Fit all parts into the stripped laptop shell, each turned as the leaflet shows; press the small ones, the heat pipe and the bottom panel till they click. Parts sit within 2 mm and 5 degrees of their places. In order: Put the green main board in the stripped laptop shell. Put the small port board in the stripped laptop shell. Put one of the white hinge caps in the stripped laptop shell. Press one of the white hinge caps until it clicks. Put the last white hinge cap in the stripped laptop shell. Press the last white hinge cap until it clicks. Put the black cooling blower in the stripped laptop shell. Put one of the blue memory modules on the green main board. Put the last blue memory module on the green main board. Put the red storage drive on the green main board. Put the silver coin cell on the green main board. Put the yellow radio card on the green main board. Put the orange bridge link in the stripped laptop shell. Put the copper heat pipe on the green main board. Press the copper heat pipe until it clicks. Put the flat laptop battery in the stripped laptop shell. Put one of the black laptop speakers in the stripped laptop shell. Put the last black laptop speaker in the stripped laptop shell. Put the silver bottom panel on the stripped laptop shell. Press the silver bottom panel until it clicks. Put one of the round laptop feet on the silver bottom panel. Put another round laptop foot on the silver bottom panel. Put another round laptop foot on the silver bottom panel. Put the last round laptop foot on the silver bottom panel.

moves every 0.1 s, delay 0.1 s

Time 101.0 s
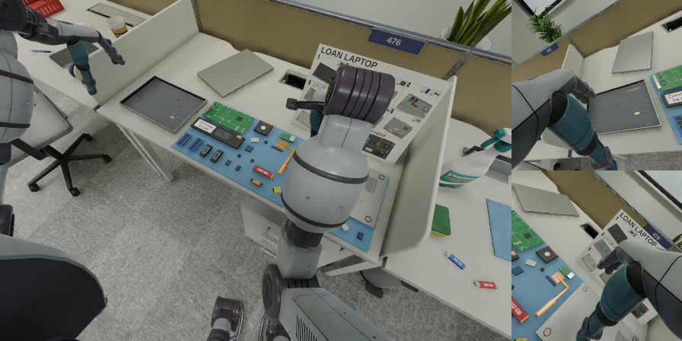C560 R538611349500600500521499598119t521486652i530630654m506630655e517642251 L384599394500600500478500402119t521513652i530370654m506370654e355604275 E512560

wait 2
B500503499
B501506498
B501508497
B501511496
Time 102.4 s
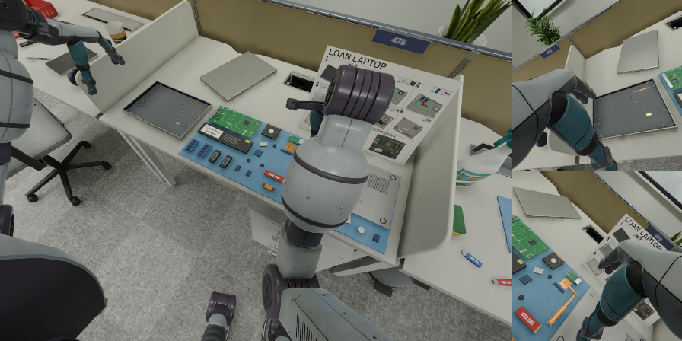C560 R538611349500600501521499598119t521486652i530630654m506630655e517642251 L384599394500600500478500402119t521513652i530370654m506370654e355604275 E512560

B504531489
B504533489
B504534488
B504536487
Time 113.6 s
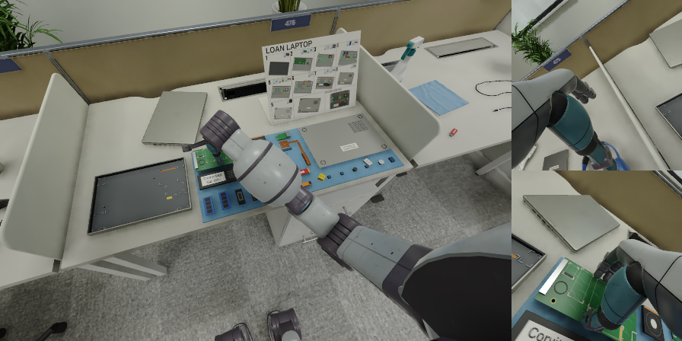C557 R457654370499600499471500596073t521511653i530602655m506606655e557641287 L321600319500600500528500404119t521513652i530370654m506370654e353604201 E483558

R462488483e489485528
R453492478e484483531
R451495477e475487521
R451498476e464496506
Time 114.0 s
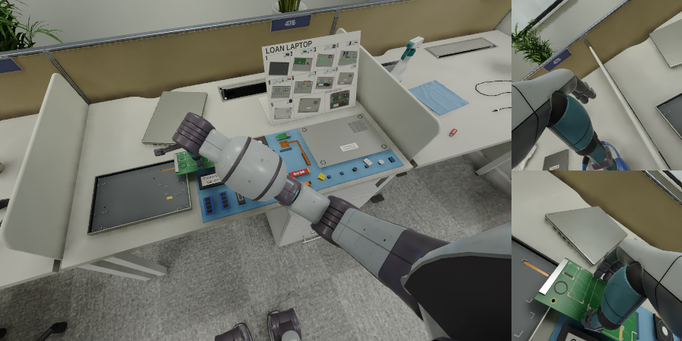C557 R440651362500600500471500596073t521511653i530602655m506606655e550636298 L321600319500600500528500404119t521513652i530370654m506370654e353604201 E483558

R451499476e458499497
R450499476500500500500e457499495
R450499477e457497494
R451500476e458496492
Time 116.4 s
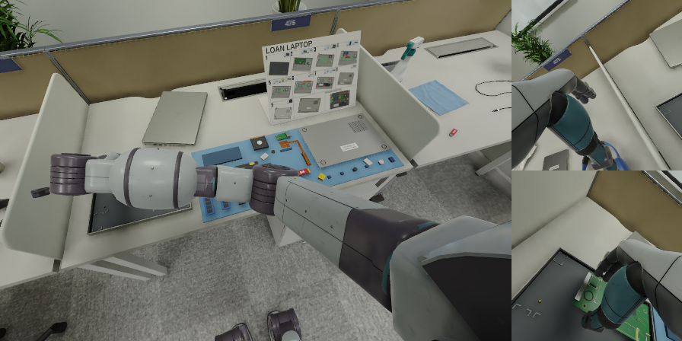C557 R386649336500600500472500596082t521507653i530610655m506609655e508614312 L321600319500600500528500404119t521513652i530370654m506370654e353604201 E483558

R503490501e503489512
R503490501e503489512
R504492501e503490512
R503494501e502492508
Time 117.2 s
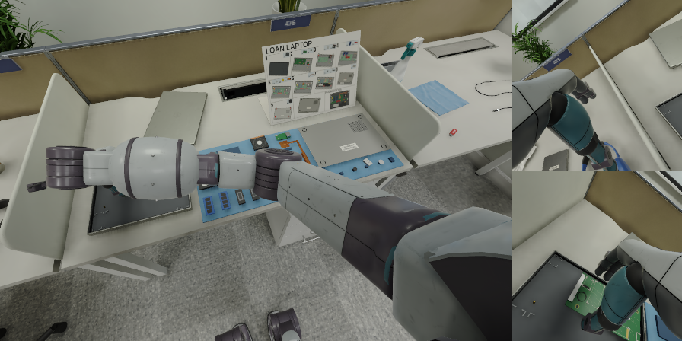C557 R387645337500600500472500596084t521506653i530610655m506610655e510609318 L321600319500600500528500404119t521513652i530370654m506370654e353604201 E483558

R527496512e528487524
R542494520e541493523
R549495522e547500517
R552494524e551499514
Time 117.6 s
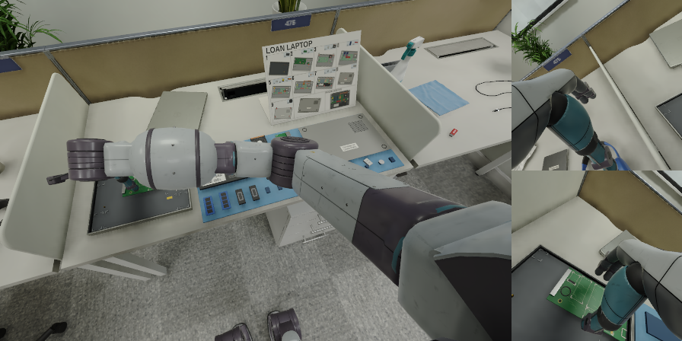C557 R402643343500600500472500596084t521506653i530611655m506610655e525606326 L321600319500600500528500404119t521513652i530370654m506370654e353604201 E483558

R552494524e552497512
R552494524e552496511
R553495524e552496509
R553494524e553494507
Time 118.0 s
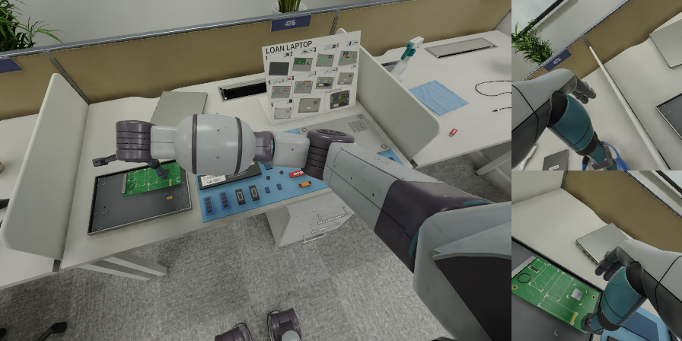C557 R425641353500600500471500596084t521506653i530611655m506610655e548605331 L321600319500600500528500404119t521513652i530370654m506370654e353604201 E483558

R552493524e551498500
R552494524500499499500e550499496
R552496523e551495496
R552495524e551490498
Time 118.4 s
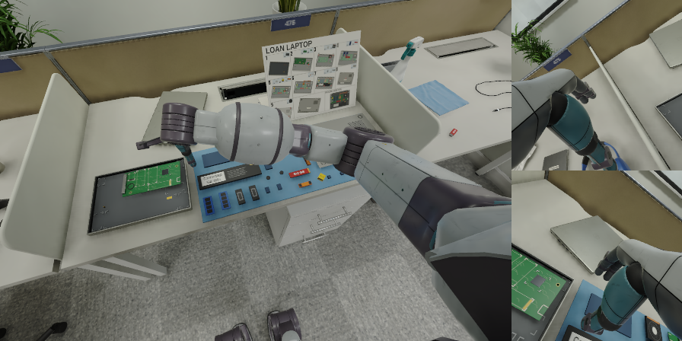C557 R447638363500600500470500596084t521506653i530611655m506610655e569603331 L321600319500600500528500404119t521513652i530370654m506370654e353604201 E483558

R552497523e550488496
R549499522e548488494
R545501521e543488493
R533508515
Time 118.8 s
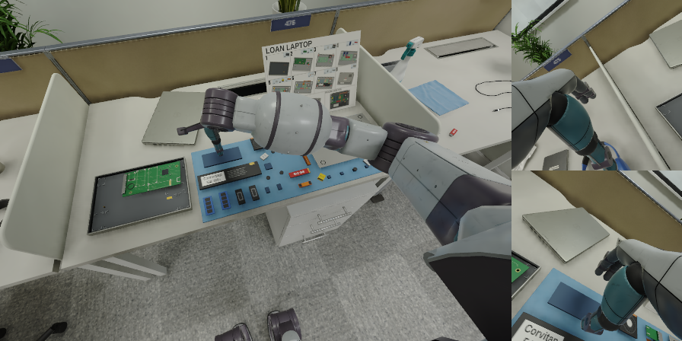C557 R467638372500600500470500596084t521506653i530611655m506610655e589598328 L321600319500600500528500404119t521513652i530370654m506370654e353604201 E483558

R521513509
R509510504
R503504502
hold
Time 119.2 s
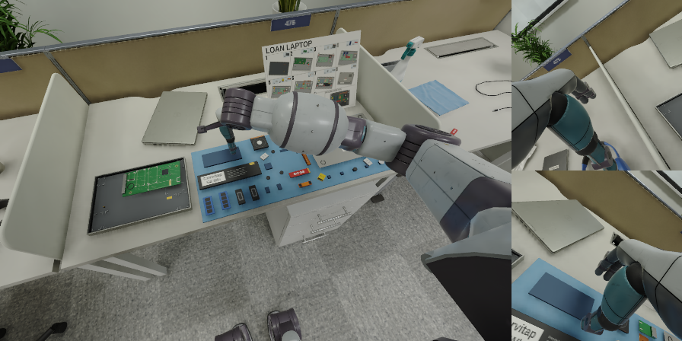C557 R473641375500600500471500596084t521506653i530611655m506610655e595598326 L321600319500600500528500404119t521513652i530370654m506370654e353604201 E483558

hold
R506497487
R514495473
R521492462e525498489
R524491456e527496487
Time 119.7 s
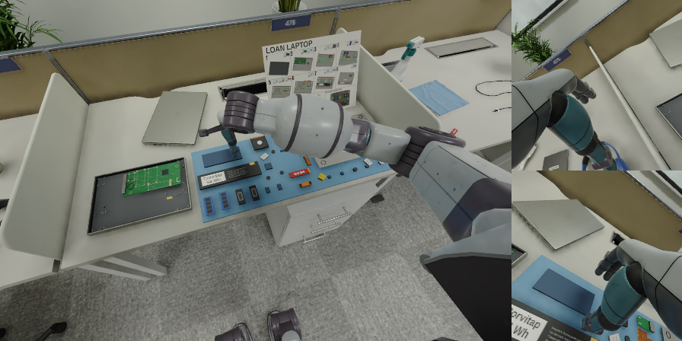C557 R477640368500600500471500596084t521506653i530611655m506610655e601598323 L321600319500600500528500404119t521513652i530370654m506370654e353604201 E483558

R525493454e527497485
R523498456e525499485
R517507467
R510513480
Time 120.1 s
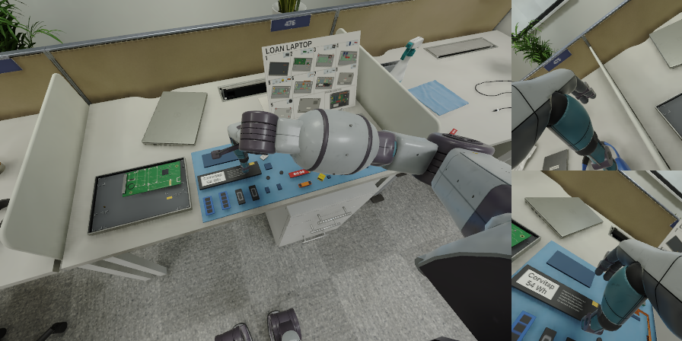C557 R487638349500600501471499596084t521506653i530611655m506610655e611598317 L321600319500600500528500404119t521513652i530370654m506370654e353604201 E483558

R505511491
hold
hold
hold
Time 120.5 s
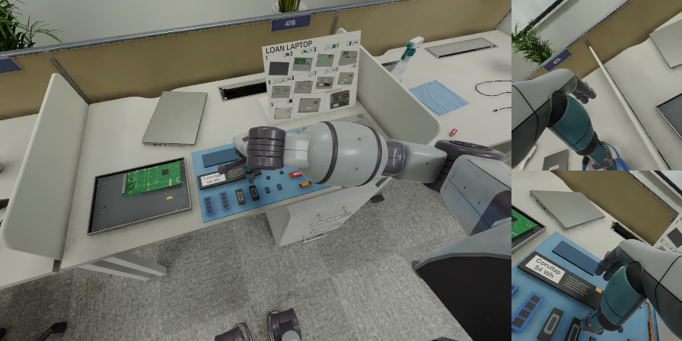C557 R489641346500600500471500596084t521506653i530611655m506610655e612599315 L321600319500600500528500404119t521513652i530370654m506370654e353604201 E483558

R512499504
R525498508
R538496512e538475487
R545496513e544468484
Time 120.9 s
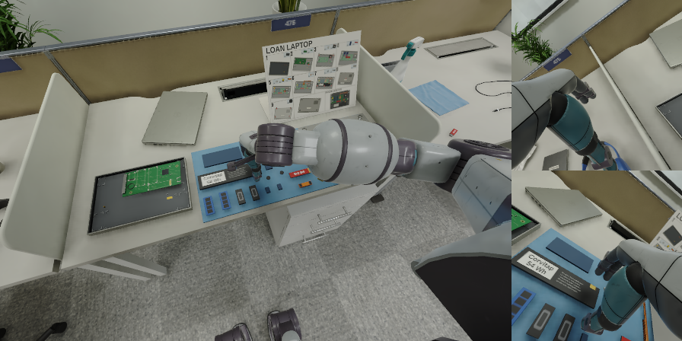C557 R498640348500600500471500596084t521506653i530611655m506610655e621593312 L321600319500600500528500404119t521513652i530370654m506370654e353604201 E483558

R549495515
R549495515
R550494516
R550496515
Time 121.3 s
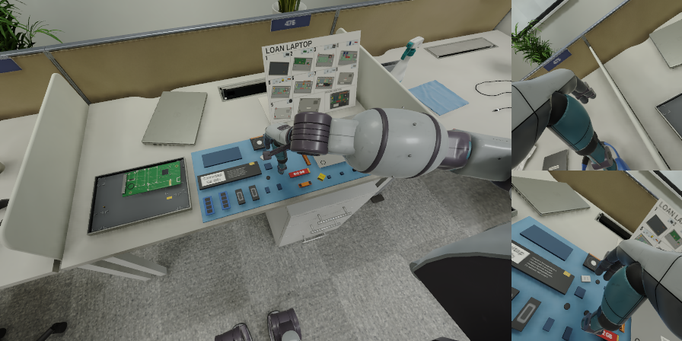C557 R518638355500600500471500596084t521506653i530611655m506610655e640579302 L321600319500600500528500404119t521513652i530370654m506370654e353604201 E483558

R550497515e536458475
R549498516
R547500515
R542503513
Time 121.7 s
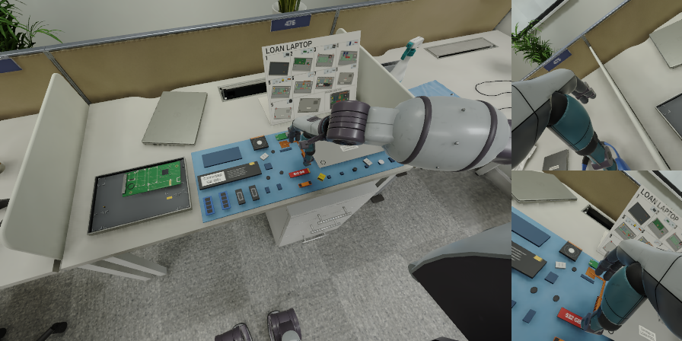C557 R539638361500600500471500596084t521506653i530611655m506610655e653562292 L321600319500600500528500404119t521513652i530370654m506370654e353604201 E483558

R530508509
R519512506
R509510502
R503504501
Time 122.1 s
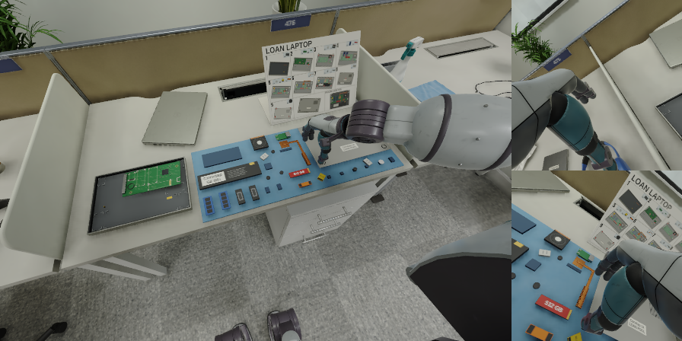C557 R548641364500600500471500596084t521506653i530611655m506610655e657557287 L321600319500600500528500404119t521513652i530370654m506370654e353604201 E483558

hold
hold
R512499503
R526498506
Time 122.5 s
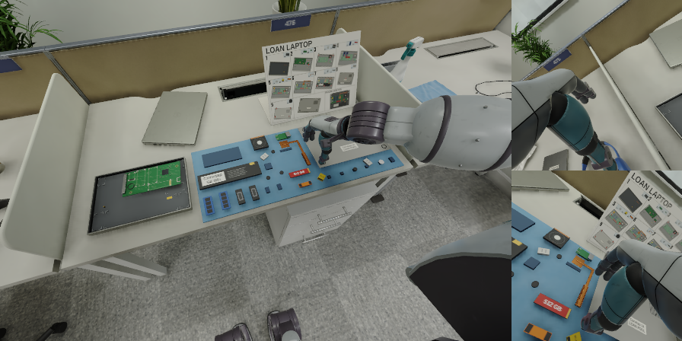C557 R550641364500600500471500596084t521506653i530611655m506610655e657556287 L321600319500600500528500404119t521513652i530370654m506370654e353604201 E483558

R539496509
R546495510
R550495511
R551496511
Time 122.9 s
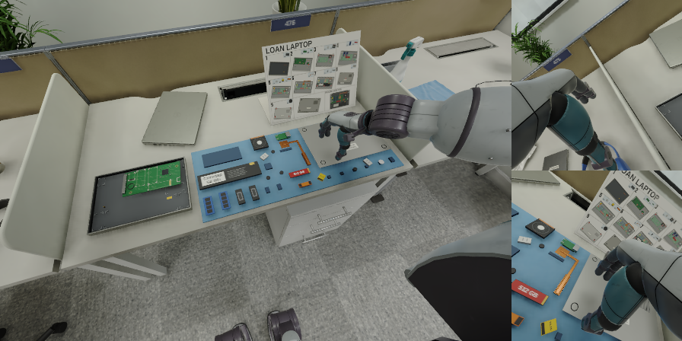C557 R568640368500600500471500596084t521506653i530611655m506610655e663543279 L321600319500600500528500404119t521513652i530370654m506370654e353604201 E483558

R552496511
R552495511
R551496511
R551498511
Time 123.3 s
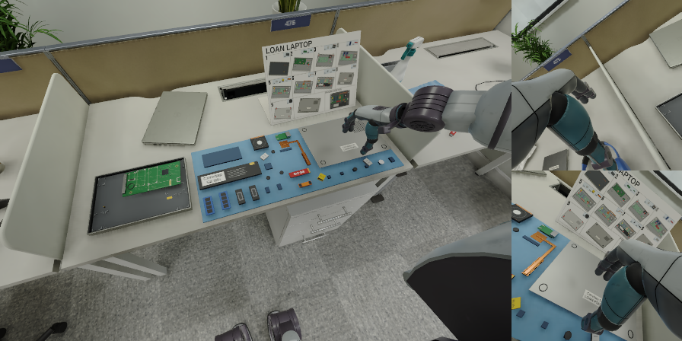C557 R590638373500600500471500596084t521506653i530611655m506610655e666530271 L321600319500600500528500404119t521513652i530370654m506370654e353604201 E483558

R548501511e502485490
R543503510e502491491
R531508507
R519512504500500500500
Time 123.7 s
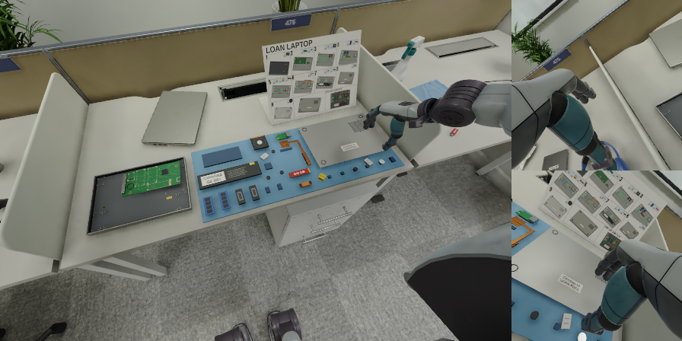C557 R608638377500600500471500596084t521506653i530611655m506610655e666524267 L321599318500600500528500404119t521513652i530370654m506370654e353604201 E483558

R509510502
R503504501
hold
hold
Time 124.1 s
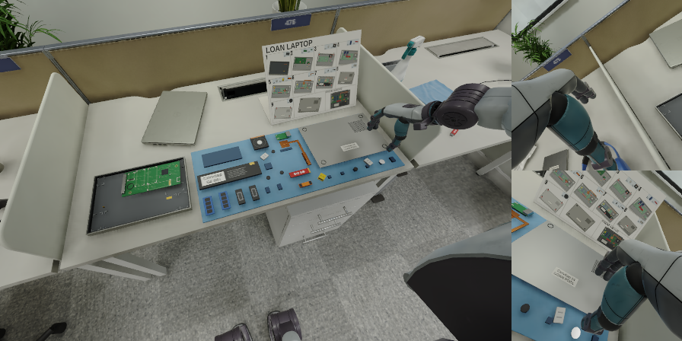C557 R610641377500600500471500596084t521506653i530611655m506610655e666525268 L321599318500600500528500404119t521513652i530370654m506370654e353604200 E483558

hold
hold
R486500498
R470501495
R456501493
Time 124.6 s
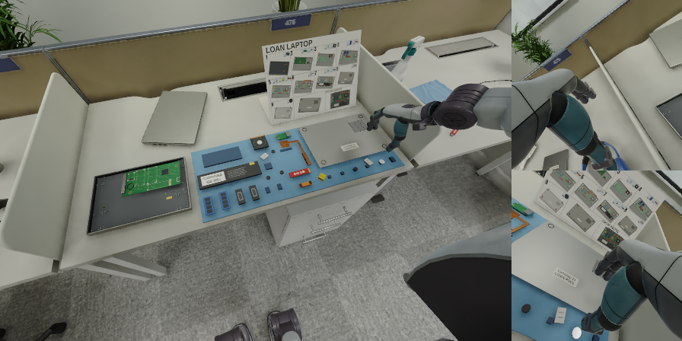C557 R606641376499600500471500596084t521506653i530611655m506610655e666527269 L321599318500600500528500404119t521513652i530370654m506370654e353604201 E483558

R449501491
R445501490500501500500
R444502490
R444502491
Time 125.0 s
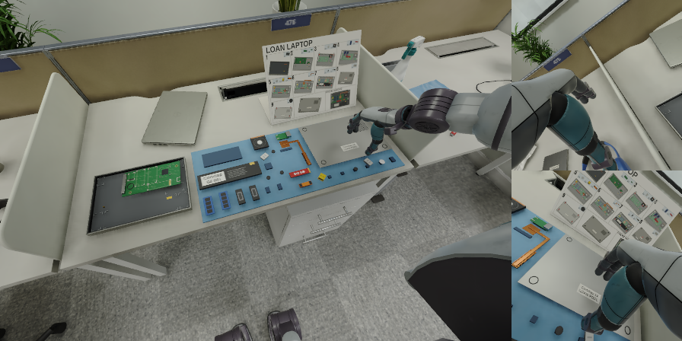C557 R585642373500600500472500596084t521506653i530611655m506610655e664536275 L321599318500600500528500404119t521513652i530370654m506370654e353604201 E483558

R444502491
R444501490500500500500
R444501490e484535524
R444502490e481536526
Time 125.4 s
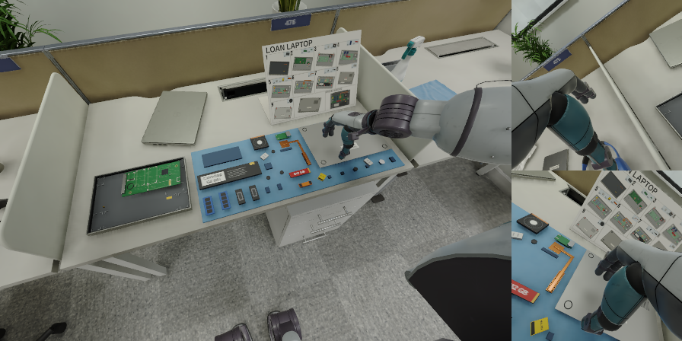C557 R561642369500600500472500596084t521506653i530611655m506610655e659551284 L321599318500600500528500404119t521513652i530370654m506370654e353604201 E483558

R444502491500501500500
R444504489
R444501491
R445501490
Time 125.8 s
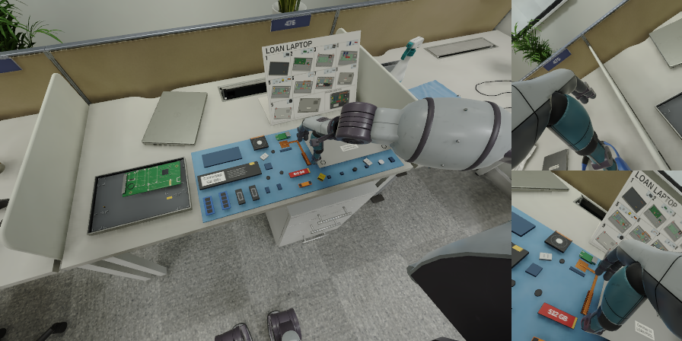C557 R537644365499600499473500596084t521506653i530611655m506610655e648569295 L321600319500600500528500404119t521513652i530370654m506370654e353604201 E483558

R444501490e463539528
R444501490e459537529
R444502491500501500500e456537527
R444503490e453536525
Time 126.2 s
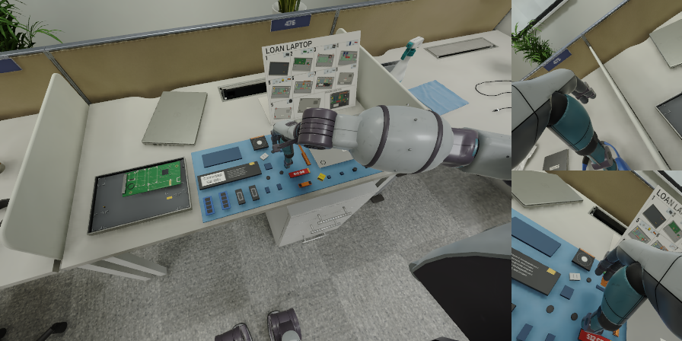C557 R514644361499600499473501596084t521506653i530611655m506610655e632586307 L321600319500600500528500404119t521513652i530370654m506370654e353604201 E483558

R444502490e450533524
R444502490e448531522
R444501491e446529520
R444501490501501500500e444526518
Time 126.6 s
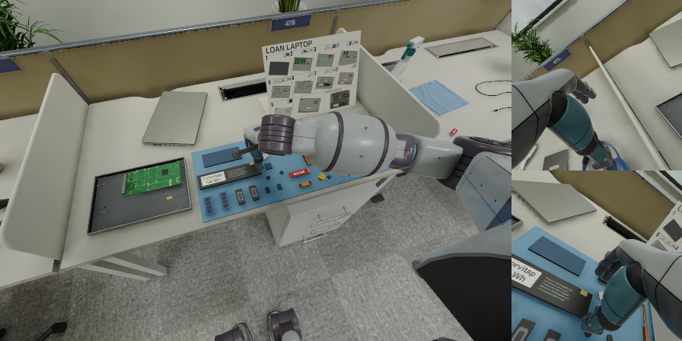C557 R490645357499600499474501597084t521506653i530611655m506610655e610599317 L321600319500600500528500404119t521513652i530370654m506370654e353604201 E483558

R444502490e443522516
R444502490e443519513
R444502490500500500500e443517511
R444501491e442515509
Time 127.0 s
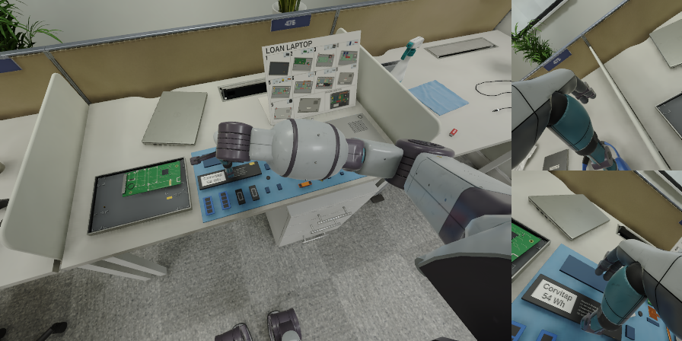C557 R466646353500600500475500597084t521506653i530611655m506610655e586608323 L321600319500600500528500404119t521513652i530370654m506370654e353604201 E483558

R445501490e442512507
R445501490e443510505
R444501490500501500500e443507503
R444502490e443505501
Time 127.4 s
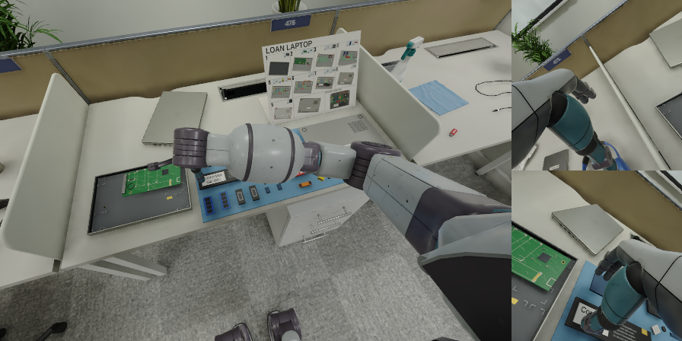C557 R443646349500600499475501597084t521506653i530611655m506610655e561612325 L321600319500600500528500404119t521513652i530370654m506370654e353604201 E483558

R444502491e444503498
R445503490e445503496
R445503490501500501500e446501494
R448506491e450500492
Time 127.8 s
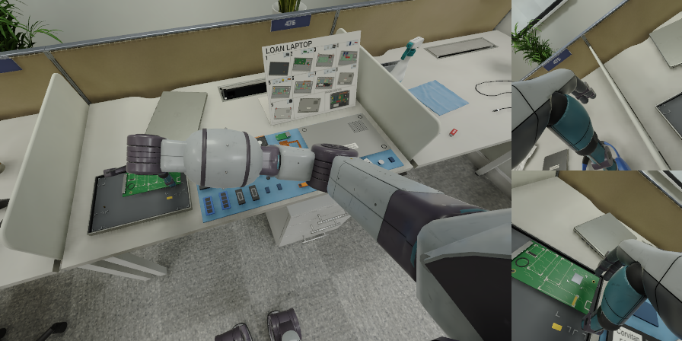C557 R419647345501600499476501597084t521506653i530611655m506610655e537613324 L321600319500600500528500404119t521513652i530370654m506370654e353604201 E483558

R454509492501501501500e457499491
R467513494
R480515497
R492511499
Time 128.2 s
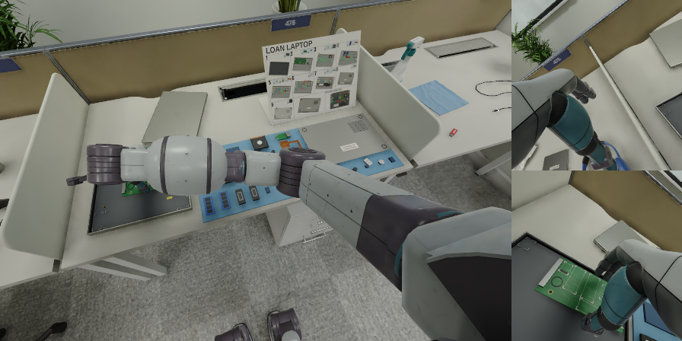C557 R402652342501600499477501597084t521506653i530611655m506610655e523613320 L321600319500600500528500404119t521513652i530370654m506370654e353604201 E483558

hold
hold
hold
Rt500502500i500499500m500498500
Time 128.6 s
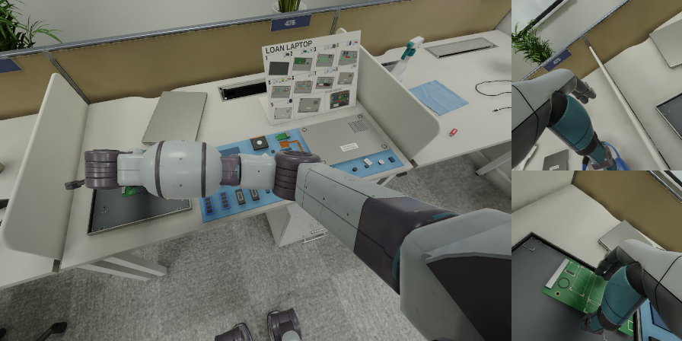C557 R401653342500600500477500597084t521506653i530611655m506610655e523613320 L321600319500600500528500404119t521513652i530370654m506370654e353604201 E483558

R499501502500500499500i500501500m500499500
R499501505t501508500i500497500m500498500
R498501506500500498500t500501500i500499500
R499501506500500498500t500501500
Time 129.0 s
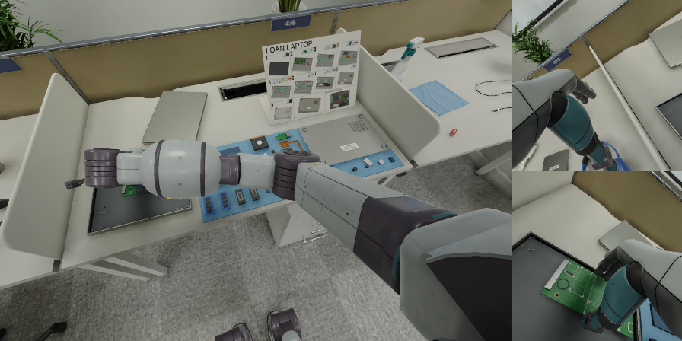C557 R400654343501600500477501597077t521511653i530609655m506608655e522612320 L321600319500600500528500404119t521513652i530370654m506370654e353604201 E483558

R498501505500500498500t500497500i500499500
R498501505500500498500
R498501505
R499502505500500499500
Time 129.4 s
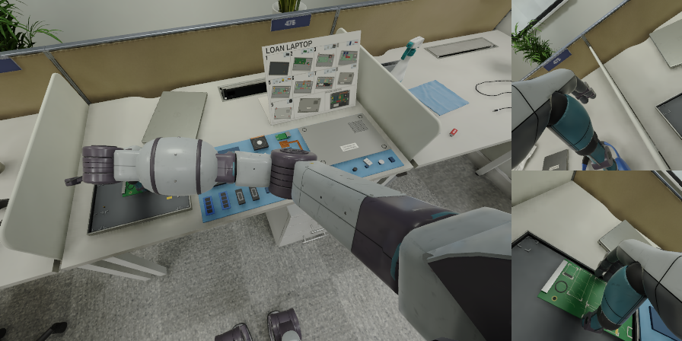C557 R400654345504600500477501597079t521508653i530608655m506608655e520611320 L321600319500600500528500404119t521513652i530370654m506370654e353604201 E483558

R500503505500500498500
R499503504
R499504503
R500506501
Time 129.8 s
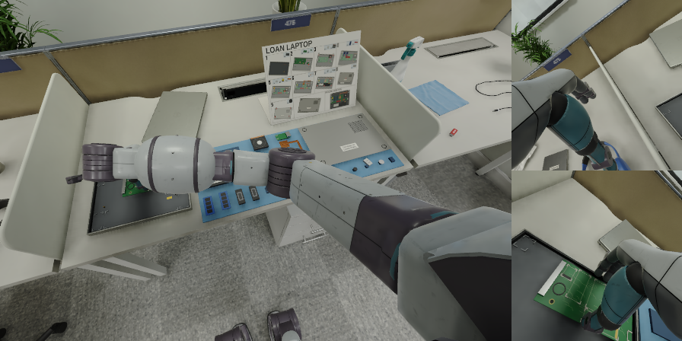C557 R399656347506600499477502597080t521508653i530608655m506608655e518611320 L321600319500600500528500404119t521513652i530370654m506370654e353604201 E483558

R500506500
R500505500500500500500
R500503500
R500503500
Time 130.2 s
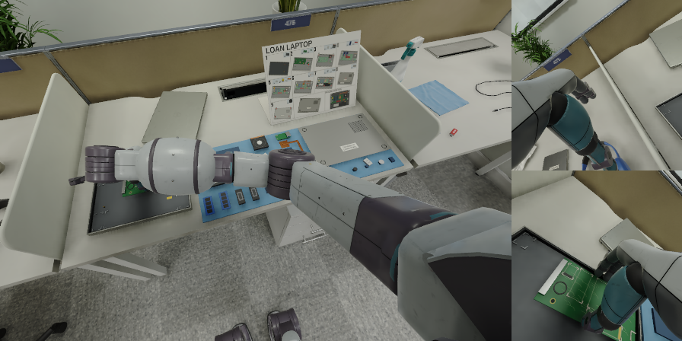C557 R399658347506600499477502597079t521508653i530607655m506608655e519612320 L321600319500600500528500404119t521513652i530370654m506370654e353604201 E483558

R500503500
R500500500
hold
hold
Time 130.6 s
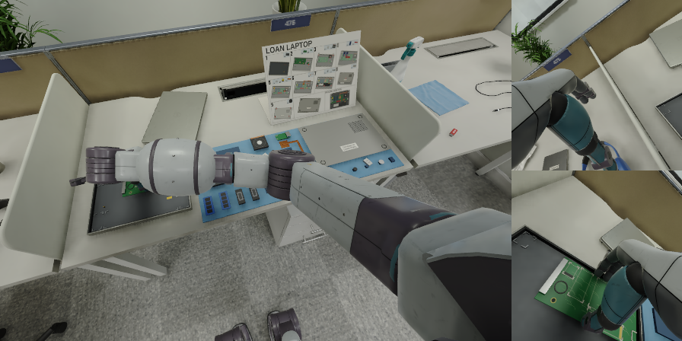C557 R399658347506600500477502597079t521508653i530607655m506608655e519612319 L321600319500600500528500404119t521513652i530370654m506370654e353604201 E483558

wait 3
Rt500501500
Rt500504500i500497500m500496500
Rt500505500i500496500m500495500
Rt500505500i500496500m500495500
Rt500504500i500496500m500501500
